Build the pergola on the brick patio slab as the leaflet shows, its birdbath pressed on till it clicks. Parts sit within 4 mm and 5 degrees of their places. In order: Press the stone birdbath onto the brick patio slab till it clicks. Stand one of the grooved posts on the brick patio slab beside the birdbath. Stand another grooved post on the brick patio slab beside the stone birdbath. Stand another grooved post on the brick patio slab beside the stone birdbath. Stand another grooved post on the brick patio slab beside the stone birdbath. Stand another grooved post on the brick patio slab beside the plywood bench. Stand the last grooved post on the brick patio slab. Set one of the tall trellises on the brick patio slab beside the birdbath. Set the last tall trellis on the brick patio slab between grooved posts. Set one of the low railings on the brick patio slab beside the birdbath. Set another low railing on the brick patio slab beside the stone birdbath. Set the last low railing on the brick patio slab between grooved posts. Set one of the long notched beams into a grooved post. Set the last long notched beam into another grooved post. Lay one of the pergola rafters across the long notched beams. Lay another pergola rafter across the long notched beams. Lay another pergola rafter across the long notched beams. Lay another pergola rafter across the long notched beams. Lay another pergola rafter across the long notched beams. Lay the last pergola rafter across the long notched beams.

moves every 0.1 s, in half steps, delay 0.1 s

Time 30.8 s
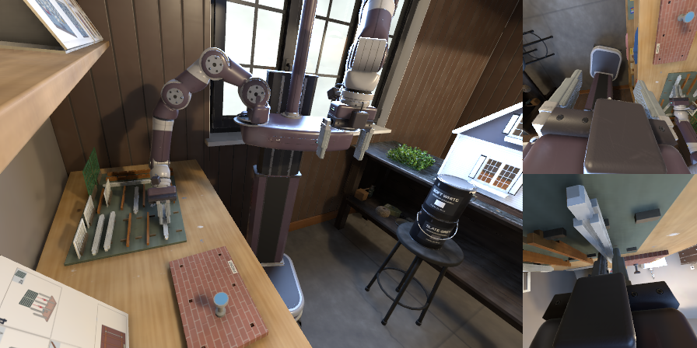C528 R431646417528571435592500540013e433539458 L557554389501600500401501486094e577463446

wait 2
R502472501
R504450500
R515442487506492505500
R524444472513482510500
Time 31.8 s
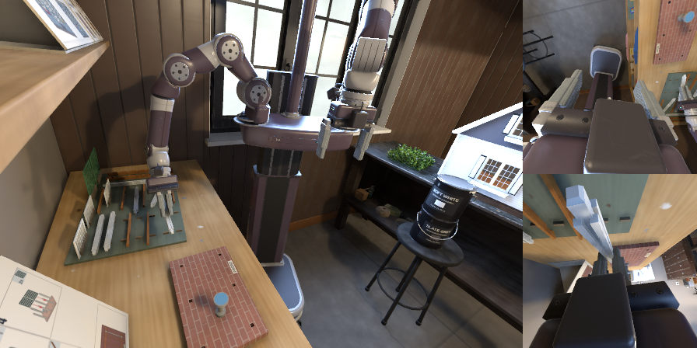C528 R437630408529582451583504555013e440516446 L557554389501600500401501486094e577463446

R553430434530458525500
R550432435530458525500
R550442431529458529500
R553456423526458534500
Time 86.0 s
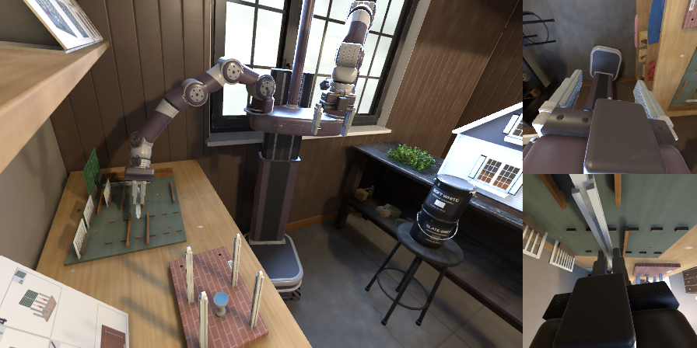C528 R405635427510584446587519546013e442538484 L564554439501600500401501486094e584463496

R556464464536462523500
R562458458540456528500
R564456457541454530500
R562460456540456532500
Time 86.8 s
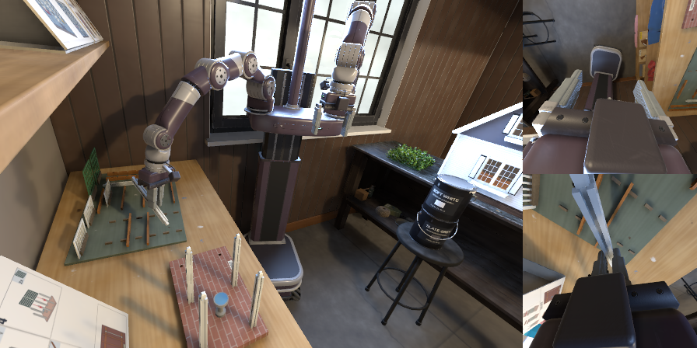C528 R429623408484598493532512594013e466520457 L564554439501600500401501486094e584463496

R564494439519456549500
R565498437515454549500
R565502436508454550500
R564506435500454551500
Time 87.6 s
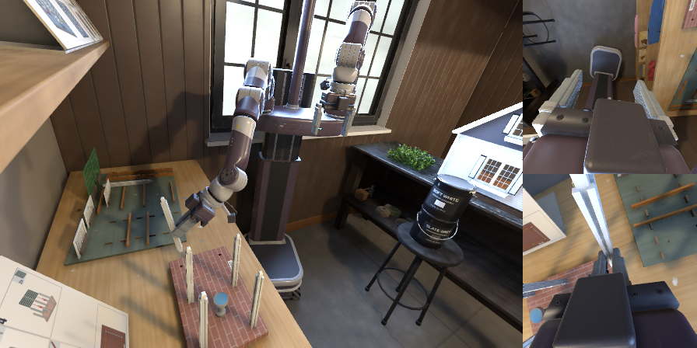C528 R454626381432568472464502593013e498540449 L564554439501600500401501486094e584463496

R538506465494474526500
R521502483496486514500
hold
hold
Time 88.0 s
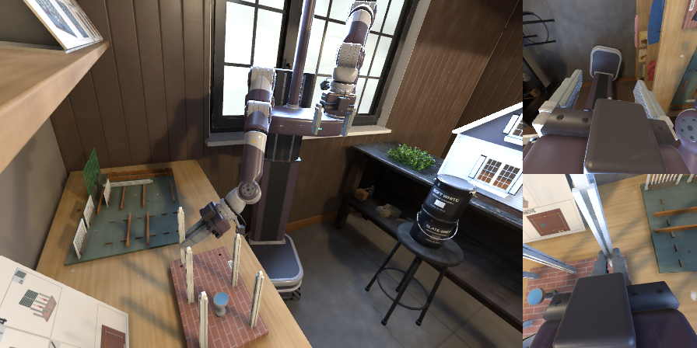C528 R460627376428558462453499588013e503547450 L564554439501600500401501486094e584463496

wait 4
R501498503
hold
hold
hold
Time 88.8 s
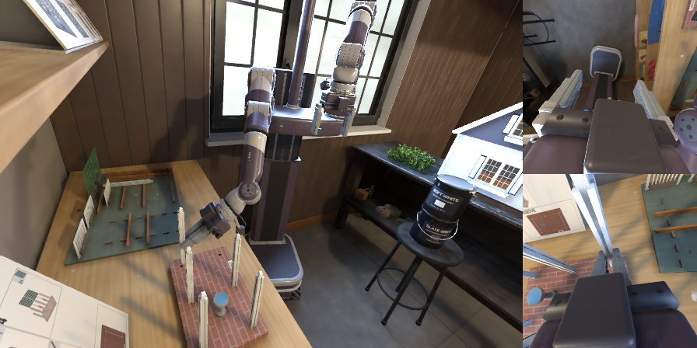C528 R459627376428558462453499588013e503547450 L564554439501600500401501486094e584463496

R498506504502502501500
R496516505
R492516503
R491508500
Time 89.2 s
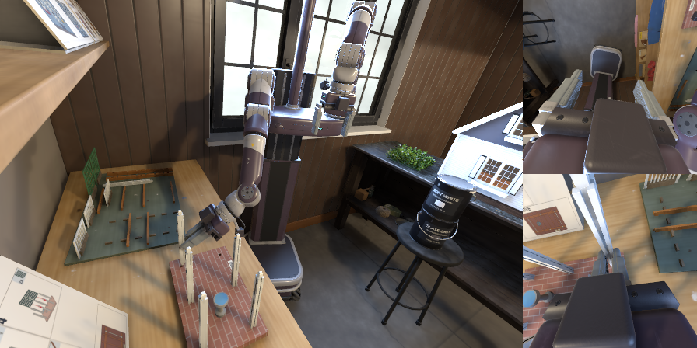C528 R458630376427558464454498589013e502550449 L564554439501600500401501486094e584463496

R494502499
R499502502
R501510503
R501520503
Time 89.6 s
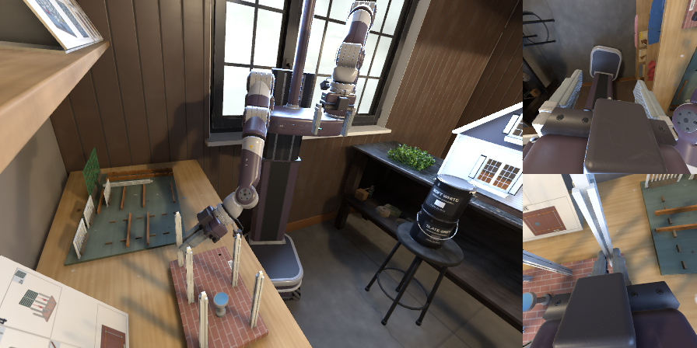C528 R458631376428558463454498589013e502551449 L564554439501600500401501486094e584463496

R500518504
hold
hold
hold
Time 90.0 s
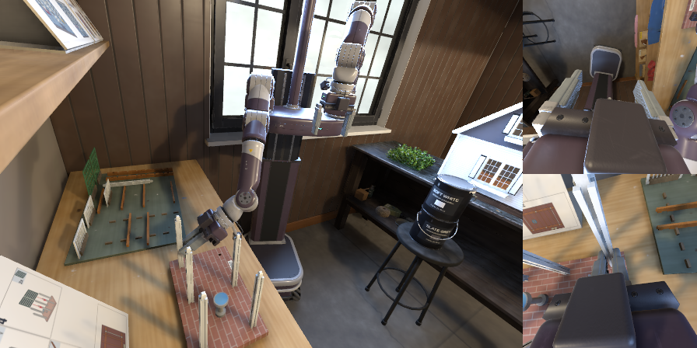C528 R458633376427558463453498589013e502554450 L564554439501600500401501486094e584463496

R500500504501500498512
hold
R501498503
hold
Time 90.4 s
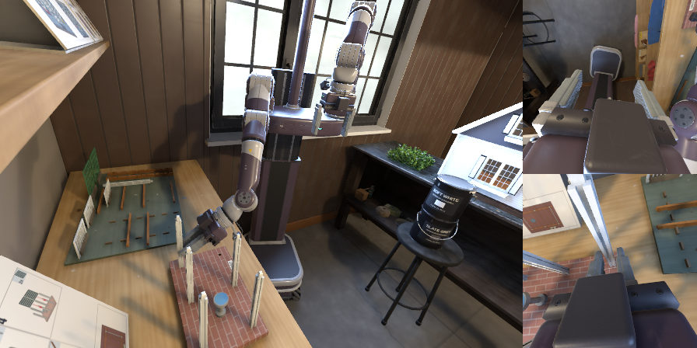C528 R457634376428559463453499588025e501554450 L564554439501600500401501486094e584463496

R512488508
R532472517
R541464526502504496500
R538466537503510488500
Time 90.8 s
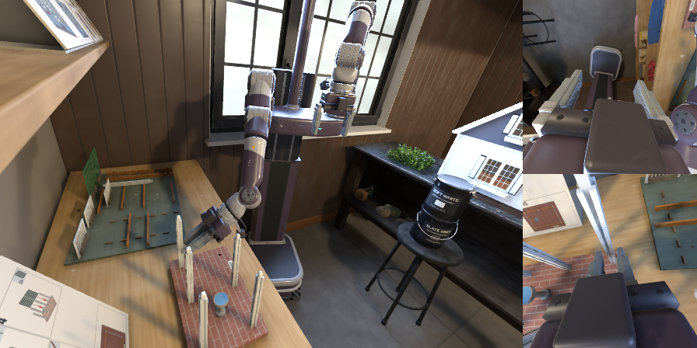C528 R461631378428559463453499588025e503551450 L564554439501600500401501486094e584463496

R518478546506518474503
R493494554511526459500
R474506561514532447500
R469510563515536443500
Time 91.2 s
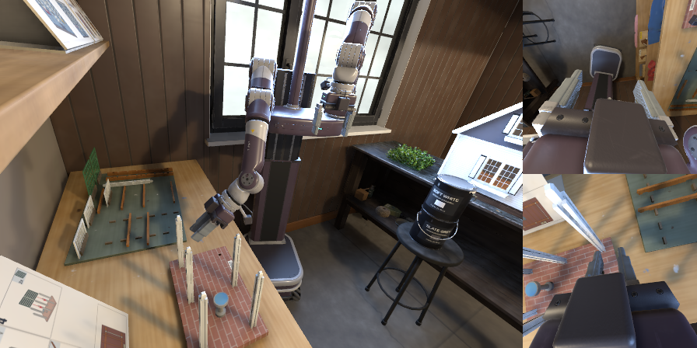C528 R463628387438575476466502594028e503537450 L564554439501600500401501486094e584463496

R470506563514538442500
R472504564511538443500
R468502569506540445503
R461500574497546450500
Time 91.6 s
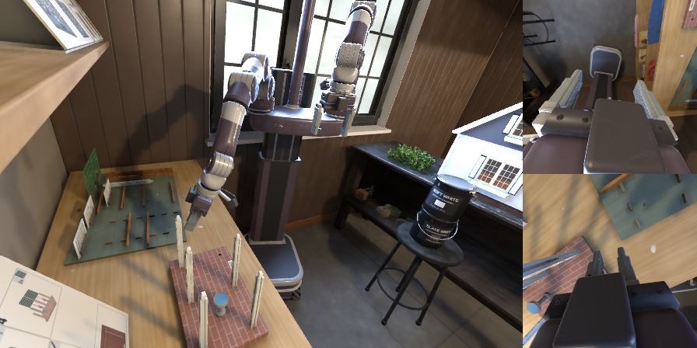C528 R457629400468595496494502600029e489525449 L564554439501600500401501486094e584463496

R455500578491552458500
R449498582486556465500
R446498583482558467500
R446498583481558469500
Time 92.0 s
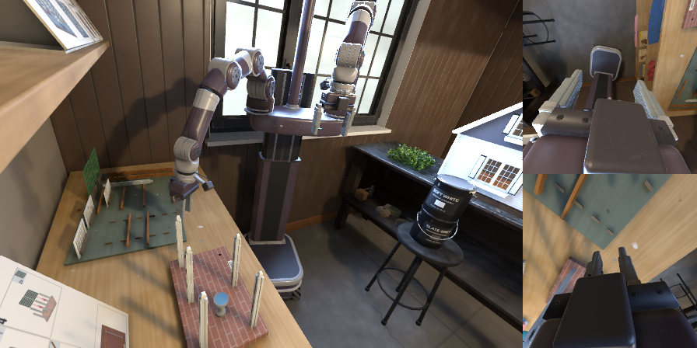C528 R446630418497600493537507592031e469517459 L564554439501600500401501486094e584463496

R444498582480558471500
R444496578480558471500
R443496579480558471500
R443496579482558472500
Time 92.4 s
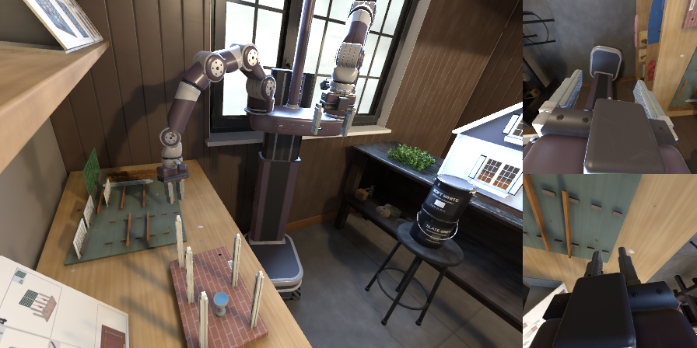C528 R435629432510597480570507571031e458515470 L564554439501600500401501486094e584463496

R440496580481558475500
R434494580477558483500
R431494582476560491500
R430494584475562497500e492516589 Le498500499
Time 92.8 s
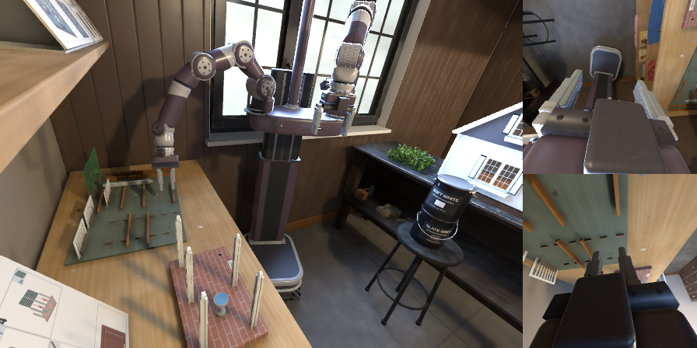C528 R420629450511590457595503530031e446517492 L564554439501600500401501486094e584463496

R427494585477562502500
R427494585476562504500
R426494587476562504500
R424494586476562504500
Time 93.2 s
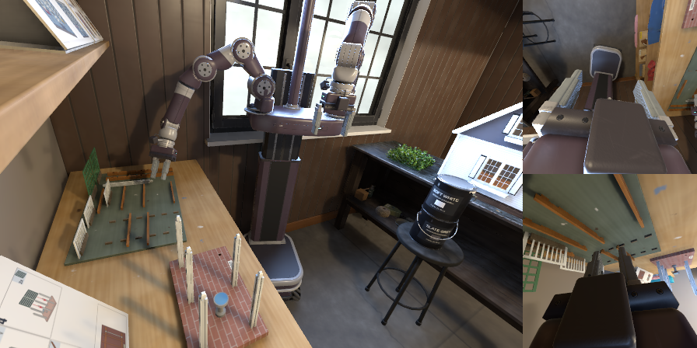C528 R406628466490582444599505490031e446520505 L564554439501600500401501486094e584463496

R424496588476562504500
R425496591476564504500
R426496593479564508500
R424498592482564511500
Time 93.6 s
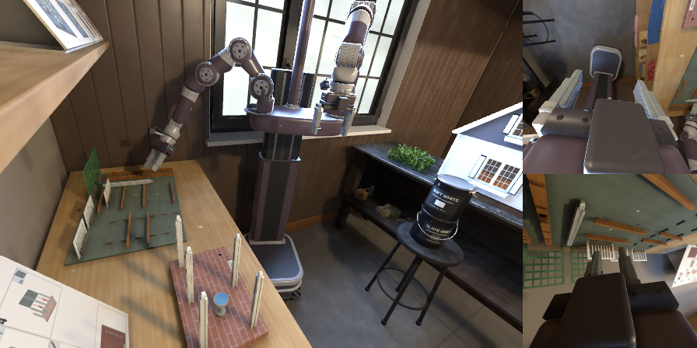C528 R388628486458570443581501442031e448527520 L564554439501600500401501486094e584463496

R426504593483562512500
R428508592487562514500
R438508581491556514500
R456504561492542512500
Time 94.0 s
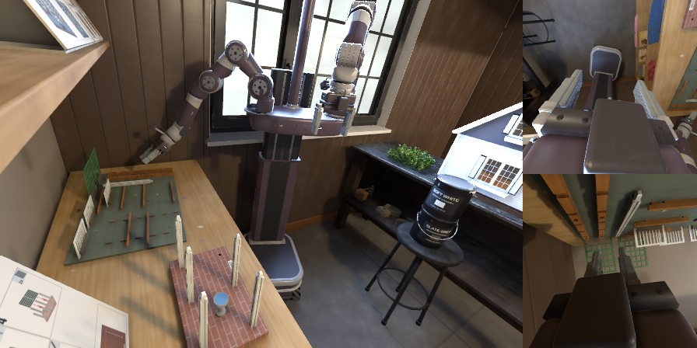C528 R373629505431560460549500413031e450535525 L564554439501600500401501486094e584463496

R474502536496526509500
R491500515
hold
hold
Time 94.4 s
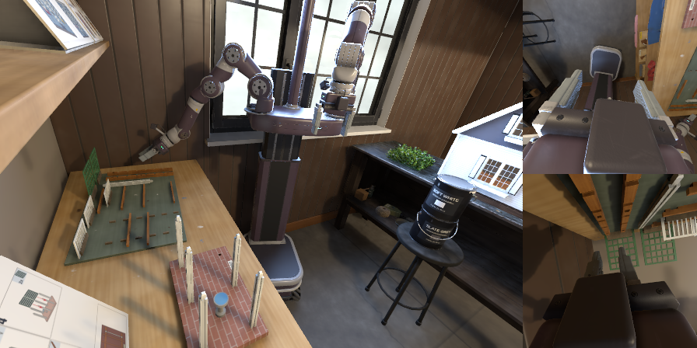C528 R370630510424557468539500408031e451538526 L564554439501600500401501486094e584463496

R501498498500500500500
R501498498
B504502500
B516506500
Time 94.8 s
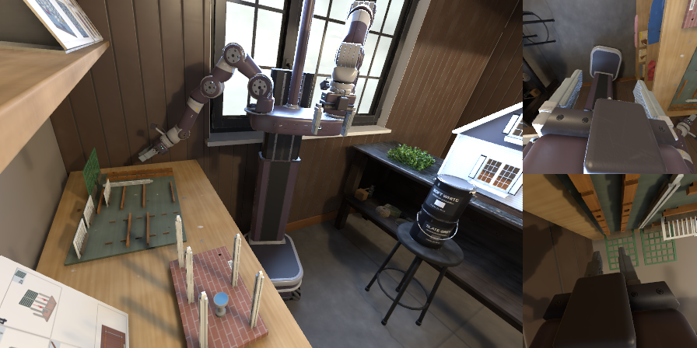C528 R370630510425557468539500408031e451538525 L564554439501600500401501486094e584463495

B531511500
B542515500
B544516500
B537514500
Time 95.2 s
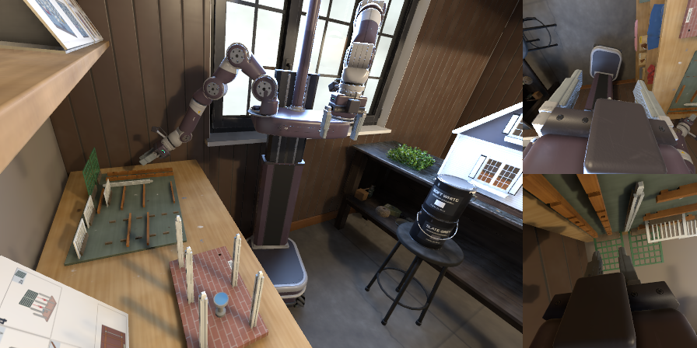C528 R376630497425557468539500408031e457538515 L570554427501600500401501486094e589463485

B525509500
hold
hold
hold
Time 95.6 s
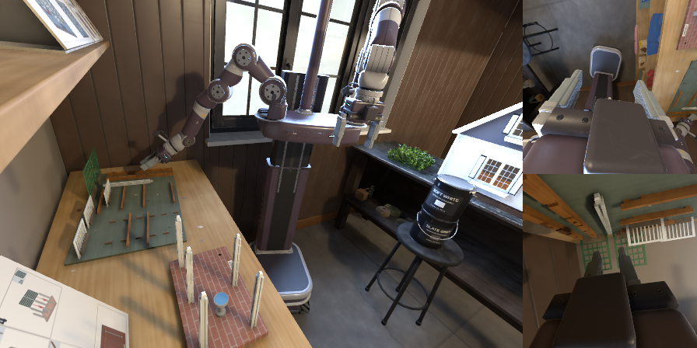C528 R381630488424557468539500408031e462539505 L575554418501600500401501486094e595463476

hold
hold
hold
hold
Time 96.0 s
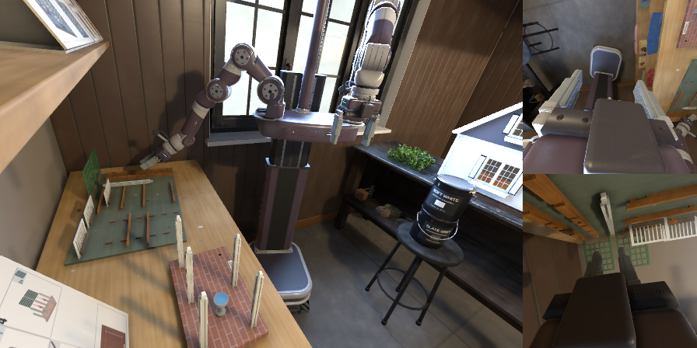C528 R381630489424557468539500408031e462538505 L575554418501600500401501486094e594463475

hold
hold
R500512504
R501522503500502500500
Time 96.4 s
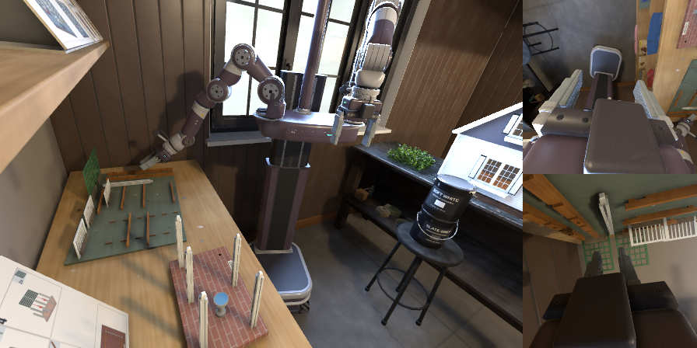C528 R380631490425557468539500408031e461539505 L574554419501600500401501486094e594463475

R502518501
hold
hold
hold
hold
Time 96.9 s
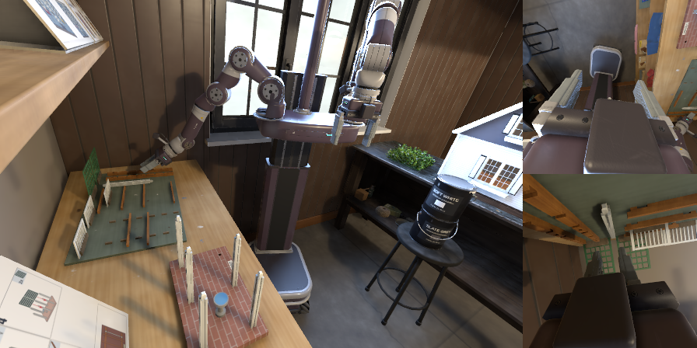C528 R380634490424557468538500408031e461542505 L574554419501600500401501486094e594463475

hold
R503498499
hold
R503496499
hold
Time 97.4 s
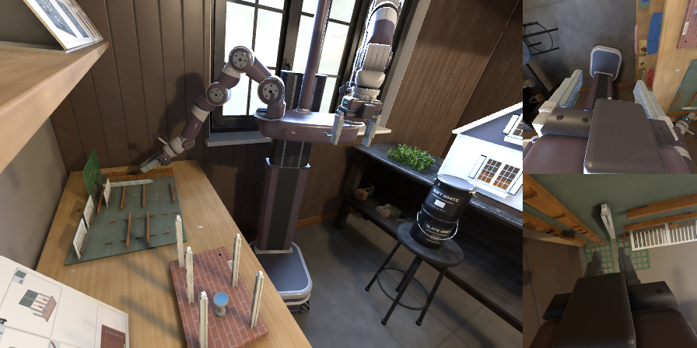C528 R380634489424557468538500408031e461542505 L574554419501600500401501486094e594463475

hold
hold
R483516490500500500491
R464534477
R454548470500498500500
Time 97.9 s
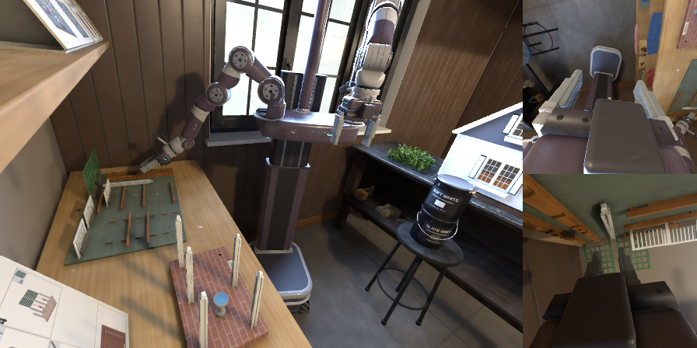C528 R378636488424557468538500408022e459546503 L575554419501600500401501486094e594463475

R450548470e464562483 Le498500499
R457540473
R465530479
R470524484
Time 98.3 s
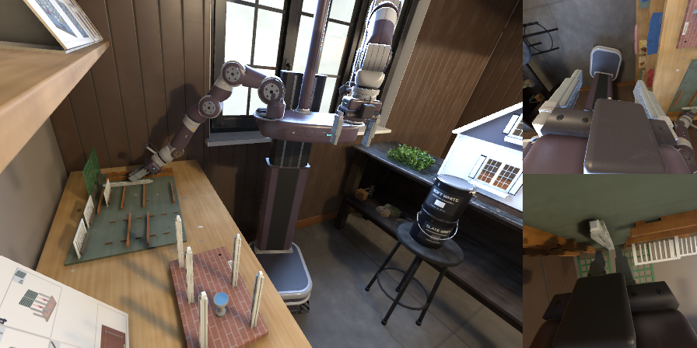C528 R369645483425557468539500408022e454556501 L574554419501600500401501486094e594463475

R473522487e478534490 Le498500499
R483512494
hold
hold
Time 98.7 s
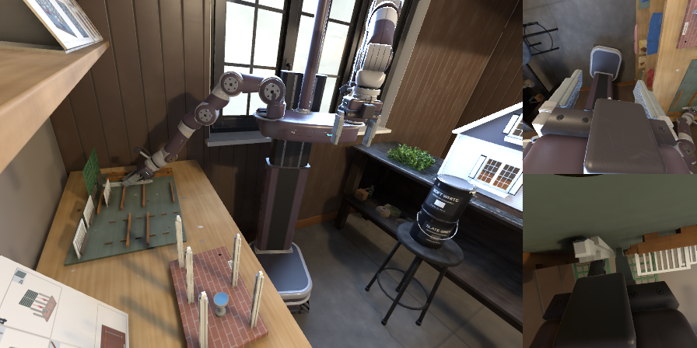C528 R362649480424557468539500408022e450562499 L575554419501600500401501486094e594463475

R503502499501500498478
hold
R504502500
R504502500500500500500
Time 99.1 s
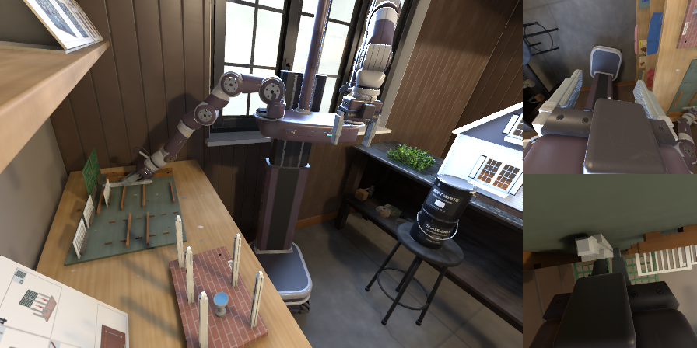C528 R362649480425557468539500408013e450562499 L574554419501600500401501486094e594463475

hold
hold
hold
hold
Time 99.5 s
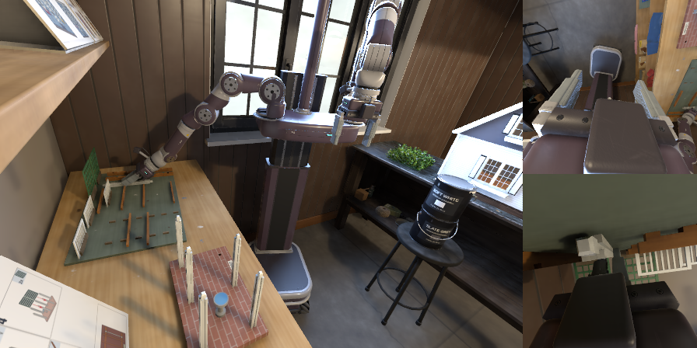C528 R362649480425557468539500408013e450562499 L574554419501600500401501486094e594463475

hold
hold
R504478500
R505454498501498498500
R510434493504490497500
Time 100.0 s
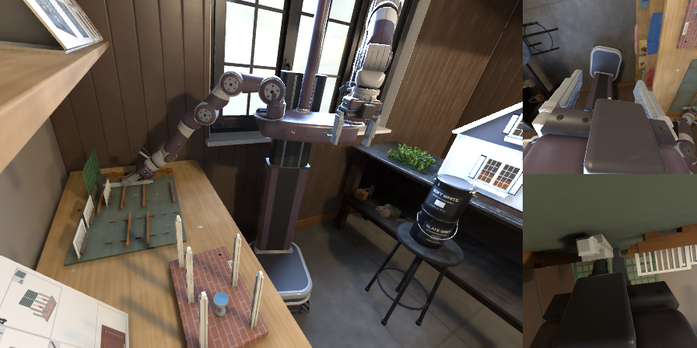C528 R363648480425557468539500408013e450561499 L574554419501600500401501486094e594463475

R519428487508480493500
R530416479512466488500
R537406473516456485500
R542400471518452484500
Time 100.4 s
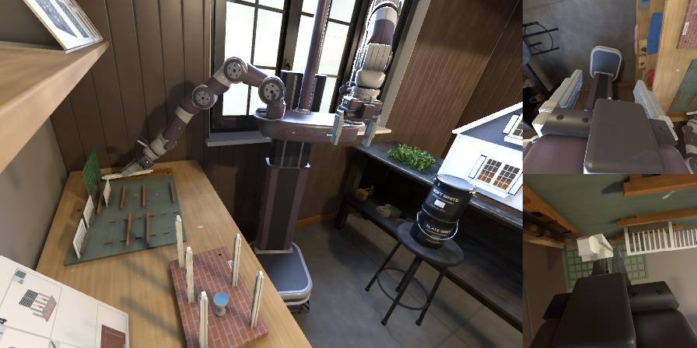C528 R367631477434564460554504416013e447536500 L574554419501600500401501486094e594463475

R547396471519450482500
R548398472518450480500
R549398475518450480500
R549396475520448481500
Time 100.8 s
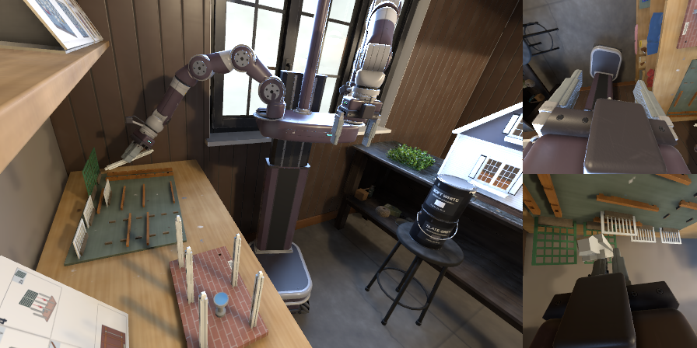C528 R375610471457575451579506440013e445510500 L574554419501600500401501486094e594463475

R553400476522448482500
R563408470523446484500
R576424460526446488500
R587452450527446490500
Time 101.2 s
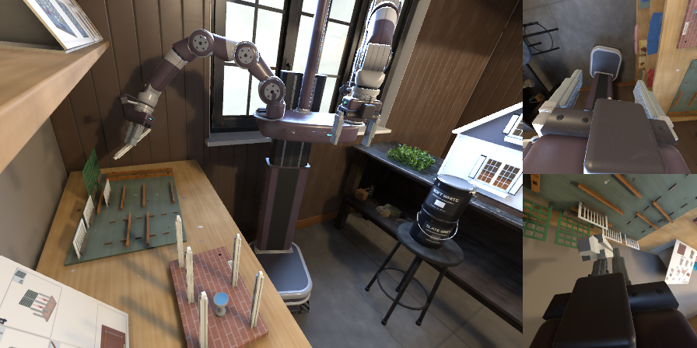C528 R384592466480585451595504468013e447496497 L574554419501600500401501486094e594463475

R595474443527446495500
R598490437527448499500
R598498437525450503500
R599500438525450503500
